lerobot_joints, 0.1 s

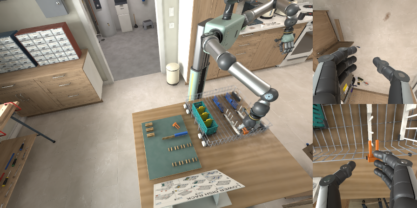R joints 101 42 -129 50 -70 27 38, 625 -501 147, 0 2 -100, 46 89 1, 40, tips 0 -30 145, 23 27 146, 0 28 147, -23 28 147. L joints 135 69 -120 128 -82 5 107, 470 342 301, 28 1 -96, -73 64 -21, 35, tips 0 27 145, 23 -26 146, 0 -26 146, -23 -26 147. Torso joints 834. Base. Camera 664 -1205 1014, -55 37 -75, 65 76 -10
{"right_j1.pos": 101.0, "right_j2.pos": 41.7, "right_j3.pos": -128.6, "right_j4.pos": 50.0, "right_j5.pos": -70.3, "right_j6.pos": 26.9, "right_j7.pos": 37.7, "right_grip.pos": 32, "right_thumb_x.pos": 0.0, "right_thumb_y.pos": -29.8, "right_thumb_z.pos": 145.5, "right_index_x.pos": 23.0, "right_index_y.pos": 27.2, "right_index_z.pos": 146.2, "right_middle_x.pos": 0.0, "right_middle_y.pos": 27.9, "right_middle_z.pos": 146.8, "right_ring_x.pos": -23.0, "right_ring_y.pos": 27.7, "right_ring_z.pos": 146.7, "left_j1.pos": 134.6, "left_j2.pos": 68.9, "left_j3.pos": -119.6, "left_j4.pos": 128.3, "left_j5.pos": -81.7, "left_j6.pos": 5.3, "left_j7.pos": 107.1, "left_grip.pos": 28, "left_thumb_x.pos": 0.0, "left_thumb_y.pos": 27.2, "left_thumb_z.pos": 145.0, "left_index_x.pos": 23.0, "left_index_y.pos": -26.0, "left_index_z.pos": 146.3, "left_middle_x.pos": 0.0, "left_middle_y.pos": -26.0, "left_middle_z.pos": 146.3, "left_ring_x.pos": -23.0, "left_ring_y.pos": -25.9, "left_ring_z.pos": 146.5, "t1.pos": 833.9, "forward.pos": 0.0, "left.pos": 0.0, "turn_left.pos": 0.0}

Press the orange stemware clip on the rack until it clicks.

{"right_j1.pos": 99.9, "right_j2.pos": 42.2, "right_j3.pos": -128.2, "right_j4.pos": 50.5, "right_j5.pos": -69.0, "right_j6.pos": 25.6, "right_j7.pos": 38.2, "right_grip.pos": 32, "right_thumb_x.pos": 0.0, "right_thumb_y.pos": -29.9, "right_thumb_z.pos": 145.4, "right_index_x.pos": 23.0, "right_index_y.pos": 27.3, "right_index_z.pos": 146.1, "right_middle_x.pos": 0.0, "right_middle_y.pos": 27.8, "right_middle_z.pos": 146.9, "right_ring_x.pos": -23.0, "right_ring_y.pos": 27.7, "right_ring_z.pos": 146.6, "left_j1.pos": 134.5, "left_j2.pos": 68.8, "left_j3.pos": -119.7, "left_j4.pos": 128.0, "left_j5.pos": -81.6, "left_j6.pos": 5.3, "left_j7.pos": 106.9, "left_grip.pos": 28, "left_thumb_x.pos": 0.0, "left_thumb_y.pos": 27.6, "left_thumb_z.pos": 145.2, "left_index_x.pos": 23.0, "left_index_y.pos": -26.3, "left_index_z.pos": 146.3, "left_middle_x.pos": 0.0, "left_middle_y.pos": -26.4, "left_middle_z.pos": 146.4, "left_ring_x.pos": -23.0, "left_ring_y.pos": -25.6, "left_ring_z.pos": 146.6, "t1.pos": 834.0, "forward.pos": -0.2, "left.pos": -0.2, "turn_left.pos": 0.0}
